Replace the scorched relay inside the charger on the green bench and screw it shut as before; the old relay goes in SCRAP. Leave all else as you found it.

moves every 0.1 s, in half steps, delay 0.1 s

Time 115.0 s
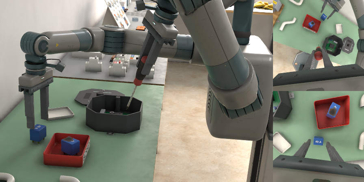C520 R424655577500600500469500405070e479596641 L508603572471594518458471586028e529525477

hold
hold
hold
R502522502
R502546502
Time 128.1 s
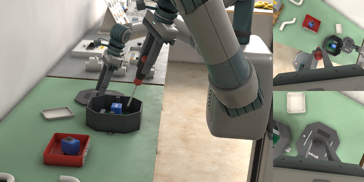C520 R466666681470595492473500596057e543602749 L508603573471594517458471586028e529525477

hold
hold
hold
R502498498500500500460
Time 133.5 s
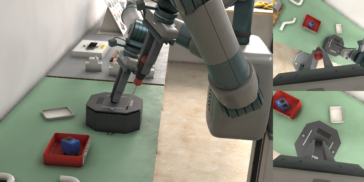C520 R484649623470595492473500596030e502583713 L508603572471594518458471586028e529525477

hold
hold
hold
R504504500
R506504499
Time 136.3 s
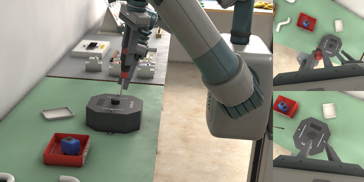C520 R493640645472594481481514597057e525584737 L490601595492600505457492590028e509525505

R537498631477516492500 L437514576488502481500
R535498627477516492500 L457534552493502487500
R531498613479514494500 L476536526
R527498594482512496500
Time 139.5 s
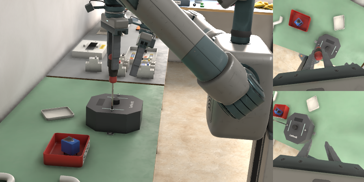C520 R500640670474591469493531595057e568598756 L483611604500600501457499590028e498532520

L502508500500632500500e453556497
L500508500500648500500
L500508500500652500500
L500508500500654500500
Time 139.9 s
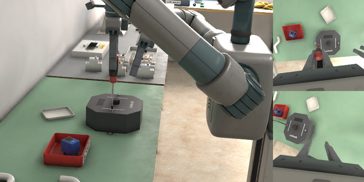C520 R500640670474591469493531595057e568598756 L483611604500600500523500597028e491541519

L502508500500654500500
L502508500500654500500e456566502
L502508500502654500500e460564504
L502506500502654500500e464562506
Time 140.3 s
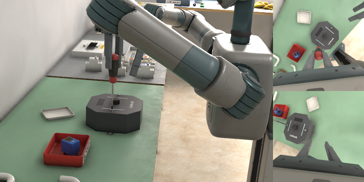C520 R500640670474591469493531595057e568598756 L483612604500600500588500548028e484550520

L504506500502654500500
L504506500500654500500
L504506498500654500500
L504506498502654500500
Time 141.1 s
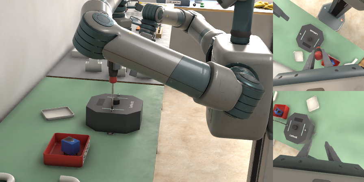C520 R500640670474591469493531595057e568598756 L484612604500600500539500408028e475568523

L502504498500654500500e480556518
L502504498500654500500
L502502496502654498500
L502500496502646498500e486550517
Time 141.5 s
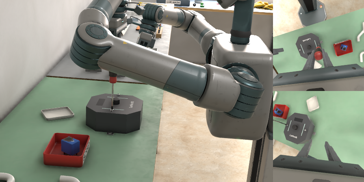C520 R500640670474591469493531595057e568598756 L484612604499600499448499414028e473576527

L502492496502608498500e495520509
L504482498502554500500e504486500
L504480500500480500500e518440482
L506482499500416500500e526422473
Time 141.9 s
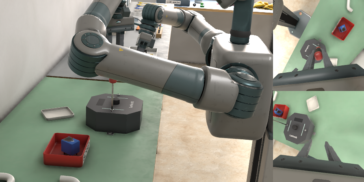C520 R500640670474591469493531595057e568598756 L484611604500600500417500445028e473576527

L504490500500374500500
L502494500502354500500
L500498500502350500500
L500498500500348500500e523448486
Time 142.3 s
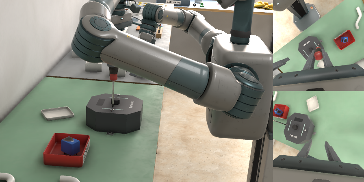C520 R500640670474591469493531595057e568598756 L484609604500600500477500403028e477565523

L500500500500348500500
L502498498500348500500
L500500498500348500500e529444489
L500498498500348500500
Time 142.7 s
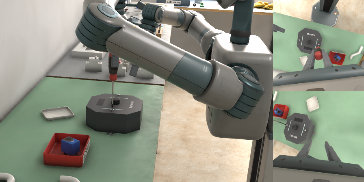C520 R500640670474591469493531595057e568598756 L484610605500600500557500418028e481556521

L500500498500346500500
L500498498500346502500
L500500498500348502500e538442496
L500498496500348502500
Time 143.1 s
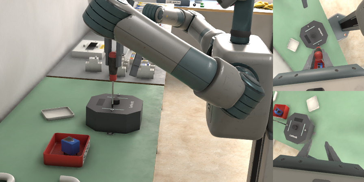C520 R500640670474591469493531595057e568598756 L483610605500600500599500487028e486547520

L500498496502348500500
L500498496502348500500e545440504
L500500496502348500500
L502500496500348500500
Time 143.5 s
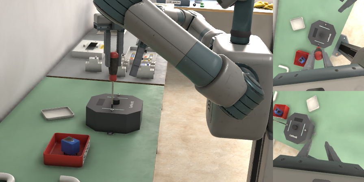C520 R500640670474591469493531595057e568598756 L483610604500600500576499565028e493537520

L504498496500348500500
L504498496500348500500e558436522
L503498494500348500500
L501500494500352500500
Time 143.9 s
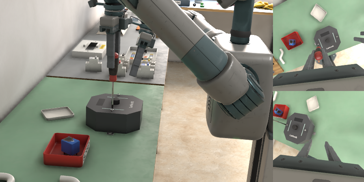C520 R500640670474591469493531595057e568598756 L483610604500600500513499599028e502527522

L502508496500376500500
L502514496500408500500
L502514498498448500500
hold
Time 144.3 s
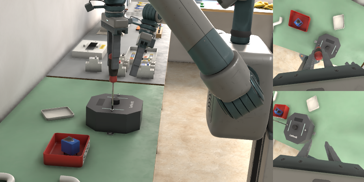C520 R500640670474591469493531595057e568598756 L483612604500600500450500587028e509521525

L502506498500492500500
hold
hold
hold
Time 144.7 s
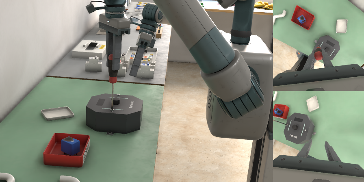C520 R500640670474591469493531595057e568598756 L483612604500600500444500583028e510521526

L502506498500548500500
L502506500500594500500
L502506500500634500500e437558476
L500506498500650500500
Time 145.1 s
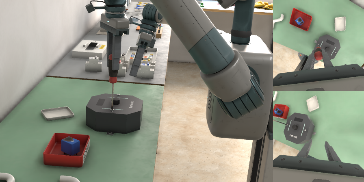C520 R500640670474591469493531595057e568598756 L483612604499600500468500595028e505525524

L500506498502654498500
L500506498502656500500e434572480
L500506500502654500500
L502506500500656500500
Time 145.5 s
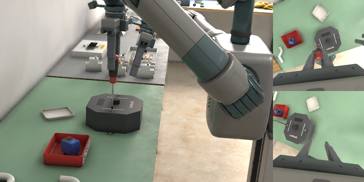C520 R500640670474591469493531595057e568598756 L483612604500600500557500582028e496535521

L502506500500656500500e445570493
L502506500502656500500
L502506498502654500500
L502506498502654500500e456570498
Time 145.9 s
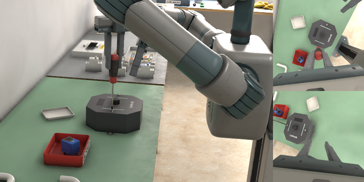C520 R500640670474591469493531595057e568598756 L484612605500600499597501523028e488545520

L502506498502656500500
L502506498502656500500
L502506498502656500500e462566506
L502506498502656500500
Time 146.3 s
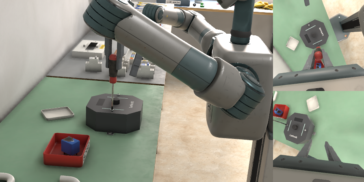C520 R500640670474591469493531595057e568598756 L484612604499600499582500443028e482554520

L502506498502656498500
L502506498502656500500e469566511
L502504498502654498500
L502504496502654498500
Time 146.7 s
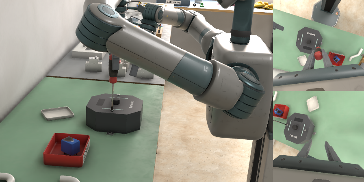C520 R500640670474591469493531595057e568598756 L484612604499600499513499401028e478563522

L502502496502654498500e477558510
L502500496502648498500
L502492496502610500500e490526505
L504482498502556500500
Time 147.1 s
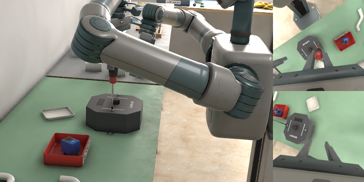C520 R500640670474591469493531595057e568598756 L484612604500600499437499422028e475570524

L504480498502480500500e509474493
L504482500502416500500e517456488
L502490498500374500500e523446484
L500496500502356500500e525446488
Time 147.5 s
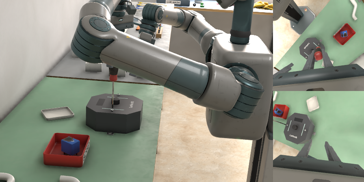C520 R500640670474591469493531595057e568598756 L484610604500600500445500417028e477565523

L500498500502350500500
L500498500502348500500
L500498500502348500500e527446491
L500498498500348500500
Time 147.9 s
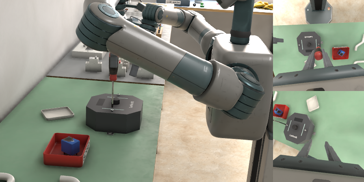C520 R500640670474591469493531595057e568598756 L484610604500600500523500403028e481556521

L500500498500348500500
L500500498500348500500e534444497
L500500498502348500500
L500498498502348500500e542440500
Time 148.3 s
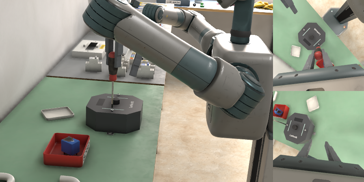C520 R500640670474591469493531595057e568598756 L484610605500600500592500461028e486547520

L500498496502348500500
L500498496500348500500
L500498496500348500500e547438511
L502498496500348500500
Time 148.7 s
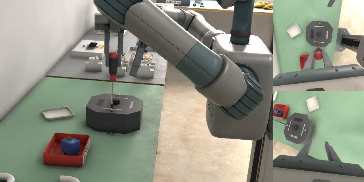C520 R500640670474591469493531595057e568598756 L483610605500600500595500532028e493538520

L502498496500346500500
L502500496500346500500
R502498498 L501500494500346500500e561438526
L502500496500348500500
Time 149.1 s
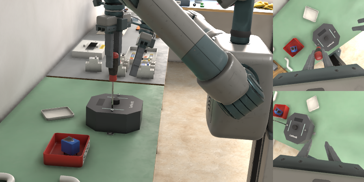C520 R500640670474591469493531595057e568598756 L483610604500600500539500592028e502528522

L504498496500348500500
L504500496500354500500
L504506496500378500500
L502514496500410500500
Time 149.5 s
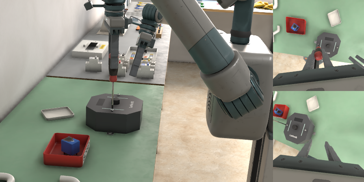C520 R500640670474591469493531595057e568598756 L483611604500600501459500591028e513519527

L502514496498446500500
hold
hold
hold
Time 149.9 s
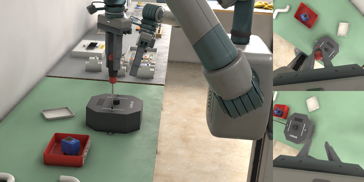C520 R500640670474591469493531595057e568598756 L483612604500600500433500574028e516516530

hold
L502506498500548500500e475518490
L502506498500596500500
L502506500500634500500
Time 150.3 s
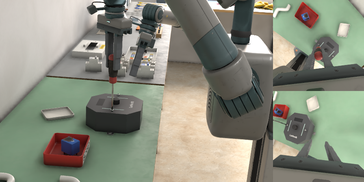C520 R500640670474591469493531595057e568598756 L483612604500600500446500584028e513518529

L500506498500650500500
L500506498502654498500e424568465
L500506498502656498500
L500506500502656500500
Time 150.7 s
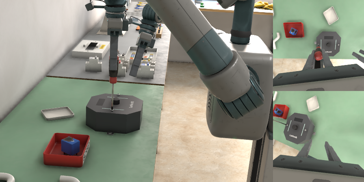C520 R500640670474591469493531595057e568598756 L483612604500600500514500599028e503527523

L502506500500656500500
L502506500502654500500e438572484
L502506500502654500500
L502506500502654498500
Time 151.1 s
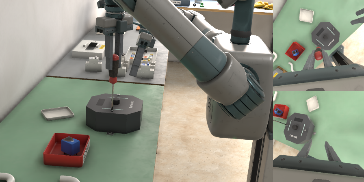C520 R500640670474591469493531595057e568598756 L484612605500600499588501547028e494537521

L502506500502656500500e447572493
L502506500502656498500
L502506498502656498500
L502506498502656498500e458570498
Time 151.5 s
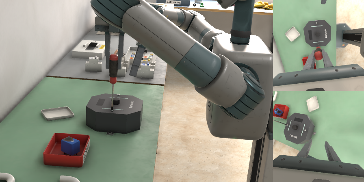C520 R500640670474591469493531595057e568598756 L484612605500600499597500476028e486547520

L502506498502656498500
L504506496502656498500
L504506496502654500500e464568502
L504504496504654498500
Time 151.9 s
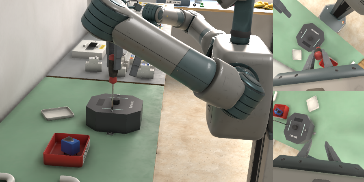C520 R500640670474591469493531595057e568598756 L484612605499600499547499412028e481556521

L502504496502654498500e470562505
L502502496502656498500
L502500496502648498500
L502492498502610498500e486532505
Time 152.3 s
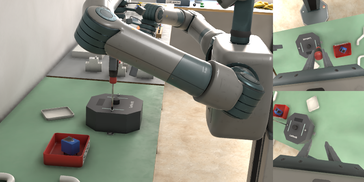C520 R500640670474591469493531595057e568598756 L484612604499600499466499406028e477565522

L502482498502556498500e502494498
L502480498502480498500e519456490
L504482500502416500500e527440487
L502490498500374500500e531438487
